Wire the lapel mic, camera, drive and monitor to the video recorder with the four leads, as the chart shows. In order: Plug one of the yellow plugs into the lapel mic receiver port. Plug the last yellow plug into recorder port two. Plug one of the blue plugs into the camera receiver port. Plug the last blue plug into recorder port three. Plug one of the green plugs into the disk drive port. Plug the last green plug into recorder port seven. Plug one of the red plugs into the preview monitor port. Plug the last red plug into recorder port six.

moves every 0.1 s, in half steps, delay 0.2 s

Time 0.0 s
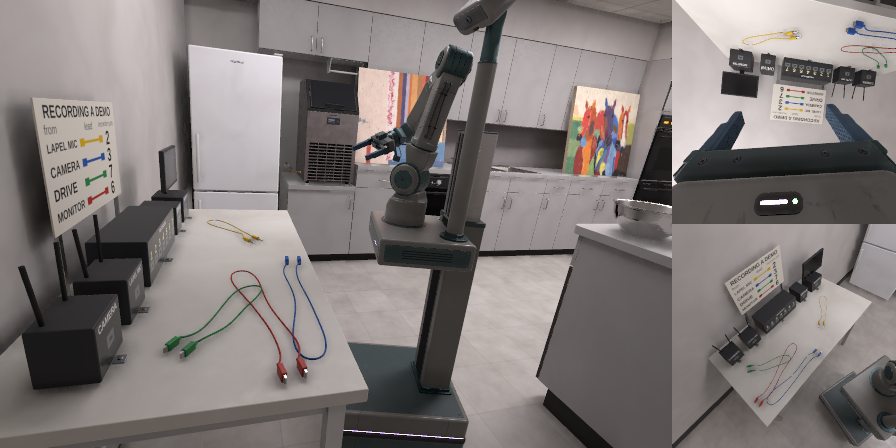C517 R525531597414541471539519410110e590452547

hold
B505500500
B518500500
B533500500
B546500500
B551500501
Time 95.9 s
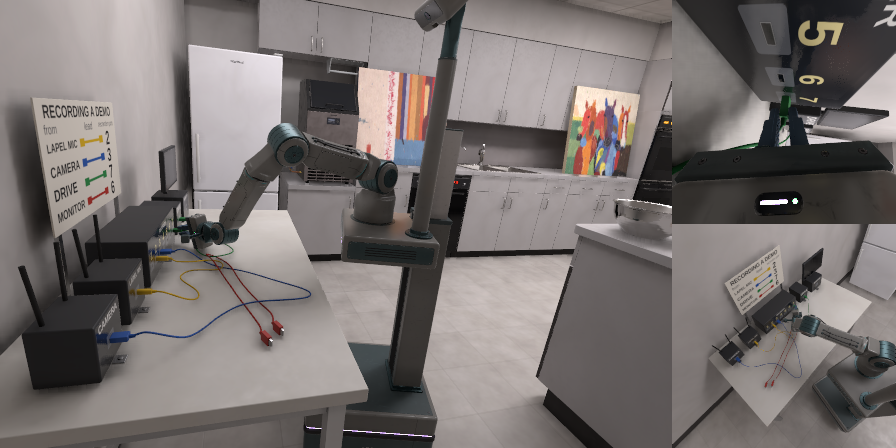C517 R373606536418521553477403502012e468521494

R489516502507498496500
R488516501515498497500
R489516498512498497500
R489516495
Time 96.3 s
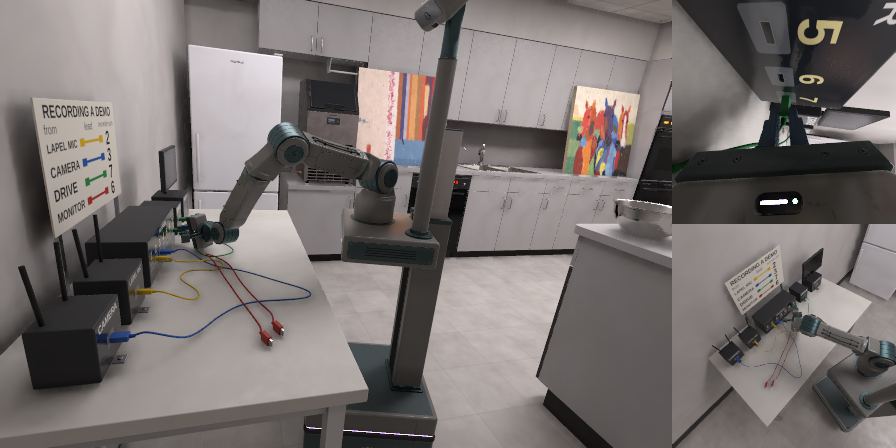C517 R373606536417519553477403500012e468520495

R489516498494498492500
R489516498491498489500
hold
R490516499497498492500
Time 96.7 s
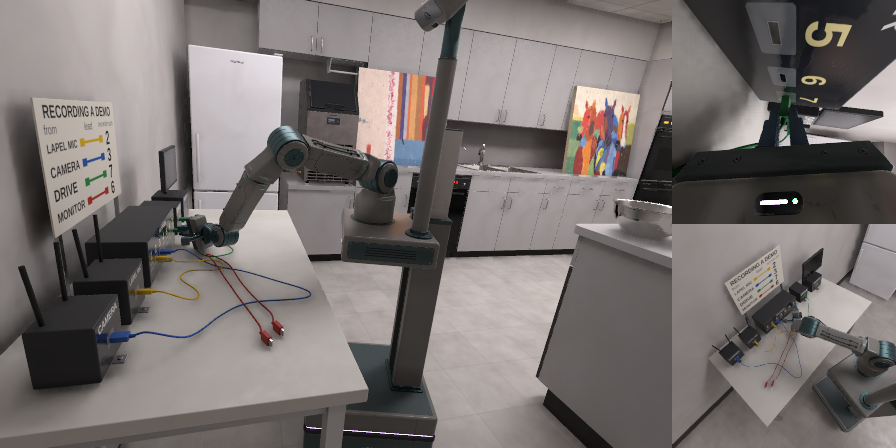C517 R373606536417518553478403498012e468523494

hold
hold
R486516497
R484516498
R483516497
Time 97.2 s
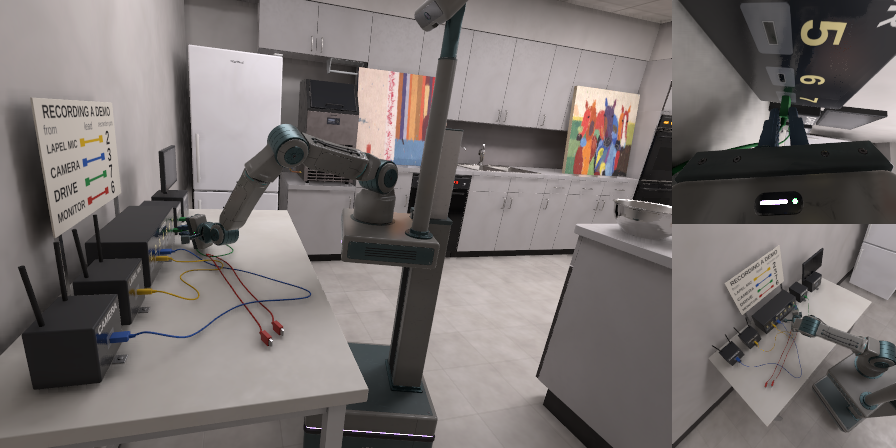C517 R373606536417519553477403500012e468521494

hold
R491514497
R497514499
R502514499
R504514499
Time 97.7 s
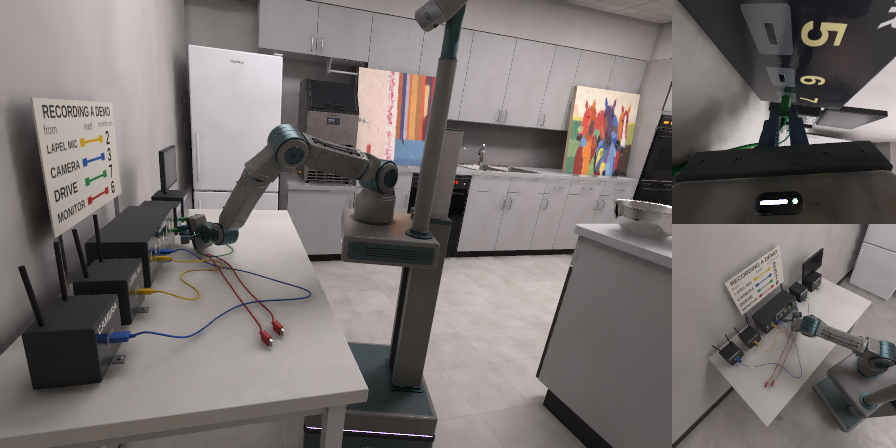C517 R373606536418520553477403500012e468521494

R507514500
hold
hold
R502508499
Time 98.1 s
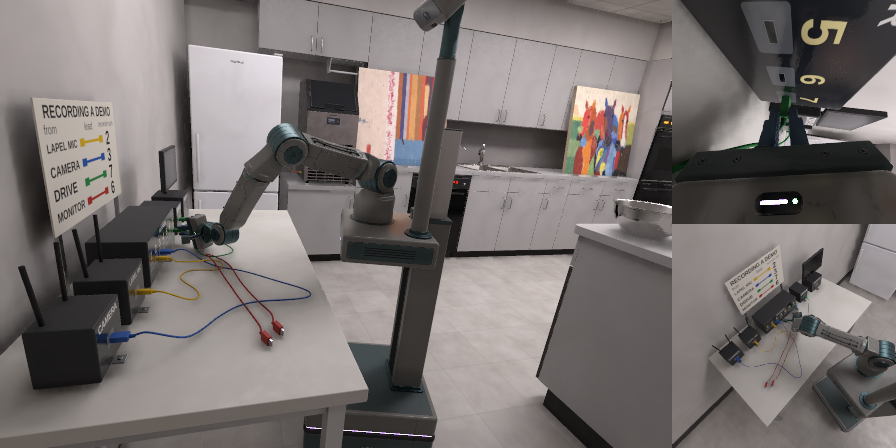C517 R373606536417519552477403500012e468521494

R499504498498500494510
R499502498498500497509
R499498498498500501508
hold
